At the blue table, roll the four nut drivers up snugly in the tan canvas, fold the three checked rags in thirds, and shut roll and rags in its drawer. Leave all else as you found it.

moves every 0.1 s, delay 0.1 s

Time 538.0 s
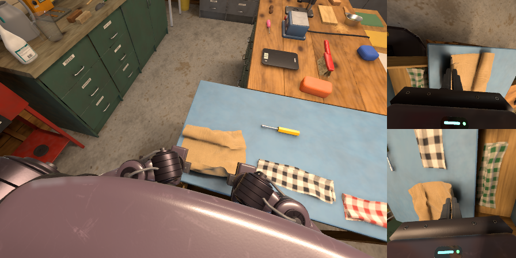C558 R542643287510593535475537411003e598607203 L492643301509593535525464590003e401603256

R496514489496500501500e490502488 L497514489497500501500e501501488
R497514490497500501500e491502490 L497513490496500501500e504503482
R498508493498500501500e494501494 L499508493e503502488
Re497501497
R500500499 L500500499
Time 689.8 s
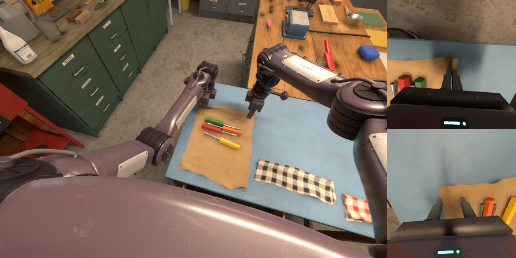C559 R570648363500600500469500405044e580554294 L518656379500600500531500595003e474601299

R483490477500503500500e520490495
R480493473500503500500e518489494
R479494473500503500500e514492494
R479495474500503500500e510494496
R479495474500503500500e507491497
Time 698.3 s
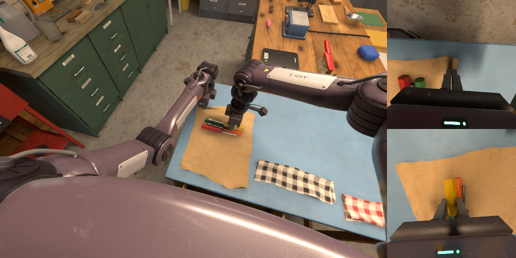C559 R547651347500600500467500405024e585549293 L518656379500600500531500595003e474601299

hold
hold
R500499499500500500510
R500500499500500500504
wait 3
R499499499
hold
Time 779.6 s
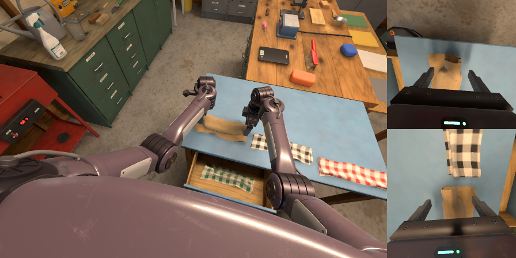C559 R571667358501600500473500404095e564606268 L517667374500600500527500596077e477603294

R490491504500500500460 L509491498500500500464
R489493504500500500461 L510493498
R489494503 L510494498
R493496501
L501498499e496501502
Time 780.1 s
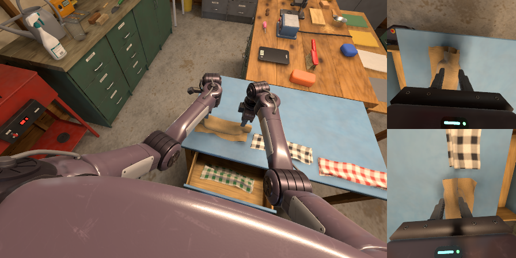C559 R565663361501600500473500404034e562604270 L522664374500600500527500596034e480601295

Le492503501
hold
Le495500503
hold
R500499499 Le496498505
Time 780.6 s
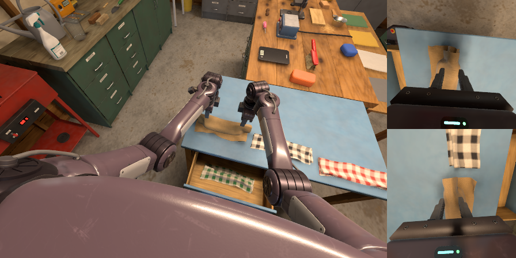C559 R565663361501600500473500404034e562604270 L522663374499600500527500596034e476603295

hold
R499499499501500500478 L499499498500500499478e497495507
R494499501 L505499497e500493509
R488500503500500500500 L511500497
R484502505 L515501496500500500500
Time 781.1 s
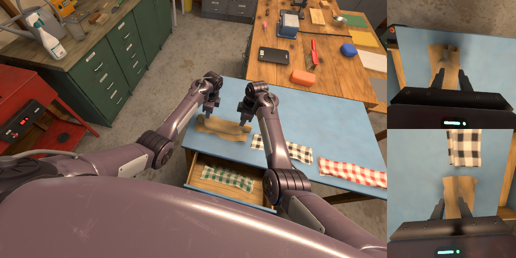C559 R564663362501600501473501404034e562604270 L524664373500600500527500596034e474602297

R483503505 L516502496
R488502502 L511502496
hold
L499499498
hold
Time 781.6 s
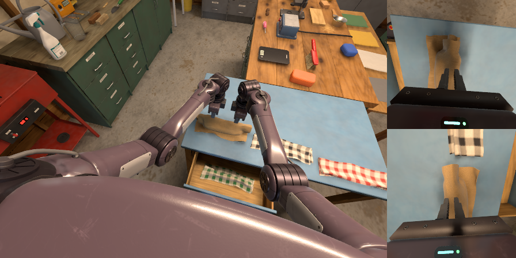C559 R558665364501600500473501404012e560602273 L529665372500600500527500596012e477600298

hold
hold
R500500499 L499500499
R500502499 L500502499
R500504499 L500503499
R500504500 L500504500
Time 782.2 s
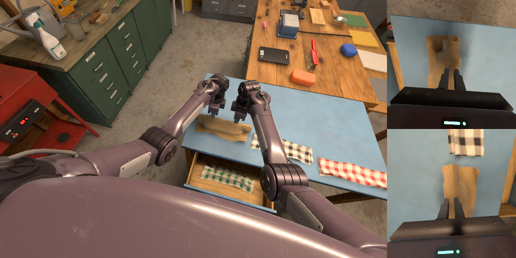C559 R558665364500600501473501404012e560602273 L529665373500600500527500596012e477600298

R500504500 L500504500
R500504500 L500504499
R501504500 L500503500
R501503500 L500503500
R500504500 L500504500
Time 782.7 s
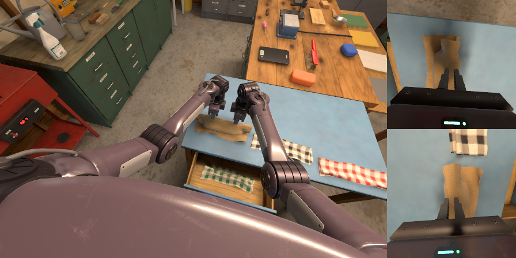C559 R559668365500600500473501404012e560600274 L530668373500600500527500596012e478598299

R500504500 L500504499
R500502499499500500500
R500499498
hold
hold
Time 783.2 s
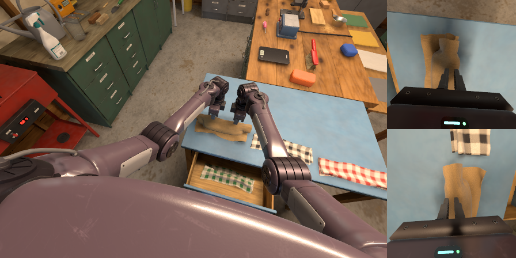C559 R559670365500600500473500404012e561599276 L530670374500600500527500596012e478597300

hold
hold
L499500498
R500500499
L499500498
R499500498 L499500498500501500500
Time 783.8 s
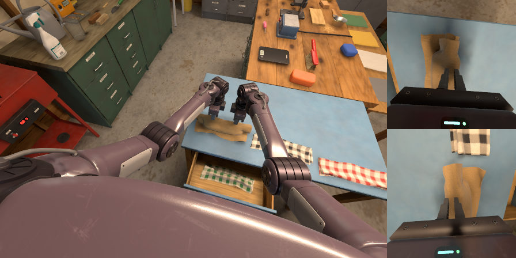C559 R559670365500600500472500404012e561599276 L530670374500600500527500596012e479597300

R499501497 L499501498
R499501497
R500501498 L499500498
R500501498 L499501498
R499500497 L499501497
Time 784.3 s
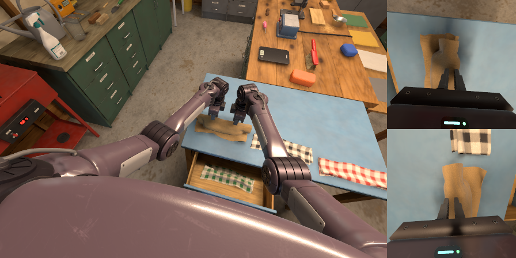C559 R559671365500600500472500404012e561598276 L530671374500600500528500596012e479597301

R498500494 L498500494
R498501492 L497500492
R498501492 L497500493
R498501493 L497501493
R499501494 L497501493
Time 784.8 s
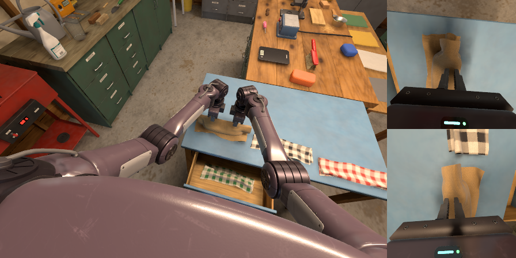C559 R558672363500600500473500404012e560601274 L529672372500600500528500596012e478599299

R499501493 L497501493
R498501492 L497500493
R498500493 L497500492
R498500493 L498501493
R498501493 L498500494
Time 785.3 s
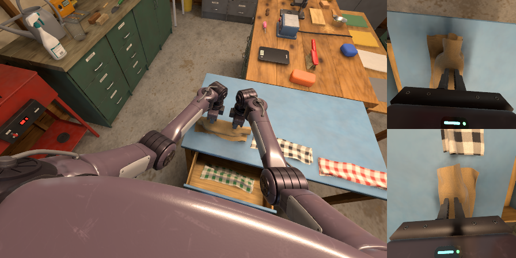C559 R557673360500600500473500404012e560604271 L528673369500600500528500596012e476602296

R498501494 L498500493
R498501493 L498500493
R498500493 L498499493
R498500495 L498499495
R499500496
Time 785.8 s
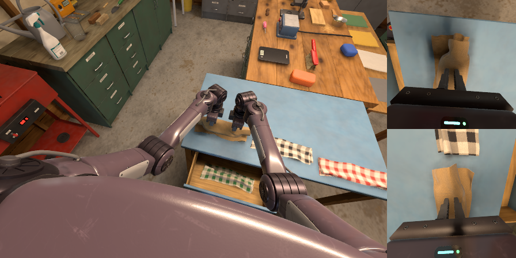C559 R557674358500600500472500404012e560606268 L528673366500600500528500596012e474605293

hold
hold
hold
hold
hold
R500491499500500500503 L499492498500500500503
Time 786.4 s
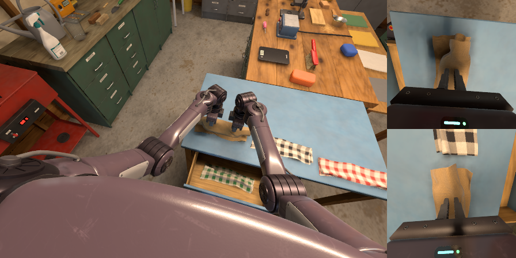C559 R556674357500600500473500404012e560607267 L527673365500600500528500596012e474605293

R500484499501500500506 L499485498500499500506
R499481498 L499482498
R500482495500500501512 L498482498500500500513
R502483489501500500500 L496484500
R504486481502500499506 L495488501500500500508
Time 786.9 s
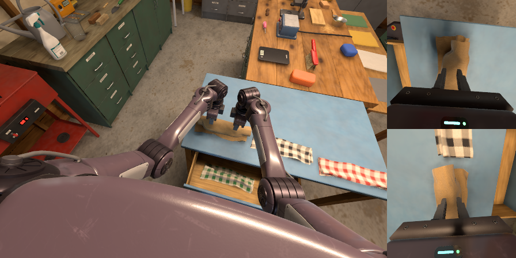C559 R557666356500600501473501404024e559608266 L527665365500600500527500596025e474606291

R507493472503500499500 L494492501
R509500465504500499506 L494495500500500500508
R510503462504500499500 L494496501
R509504462504500499506 L493497501500500500508
R509504462504500499500 L492498502
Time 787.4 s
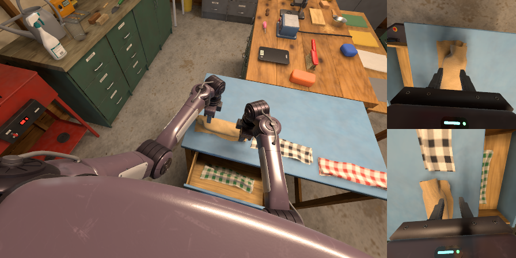C559 R561664339502600508473508404042e559617247 L524662367500600500527500596048e473607291

R509503463504500499506 L492499502500500500508
R508504463504501499500 L492499502
R506505463503500499503 L493499501500500500507
R504505462502500499500 L494499501
R503506461 L494500501500500500506
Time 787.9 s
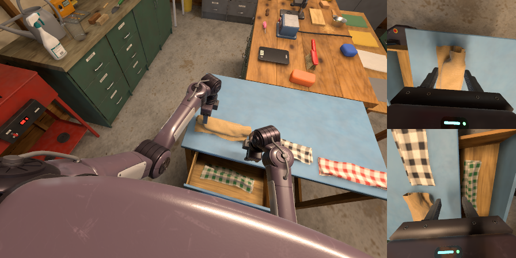C559 R565666321504599515473515405051e559621223 L520662368500600500527500596064e472607292

R501507462 L495500501
R499508462499500500504 L496499501500500500506
R497509462 L496499501
R496509462499500500500 L496500501500500500506
R496509461498500501500 L496500500
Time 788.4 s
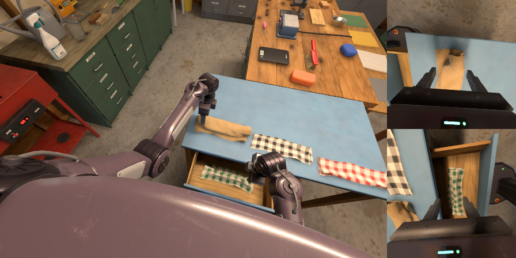C559 R565671297504599515472515405055e559618202 L518662370500600500527500596082e471607292

R496509461498500501504 L496499500501500500506
R496509462 L496499500
R496510464498500500500 L497500501500500500500
R496512471496500501500 L497500501
R497514480494500502500
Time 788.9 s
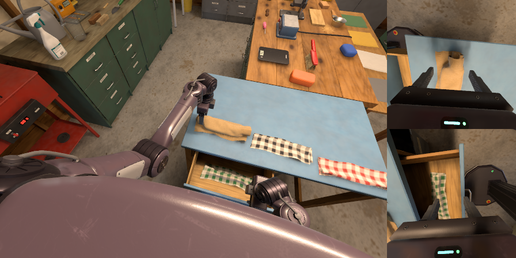C558 R563677277503599511472512405059e562610184 L516662371500600500527500596088e471607293

R497515487492500502500 L497500500
R496513491492500502500 L497500500500500500503
R498507496
R499502498
hold
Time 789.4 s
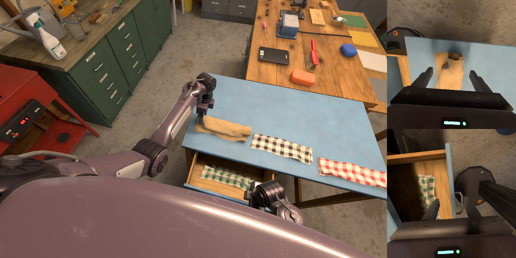C559 R562683272500600501472501404059e557611184 L516663371500600500527500596091e471607293

hold
hold
hold
hold
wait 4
R500500500499500500500
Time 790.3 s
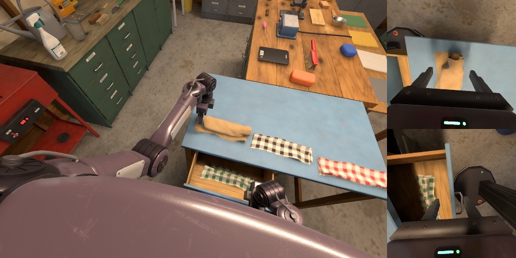C559 R562683272500600501472501404059e557611184 L516663371500600500527500596091e470607293

hold
hold
hold
R499506498500500500497
R499513498500500500495
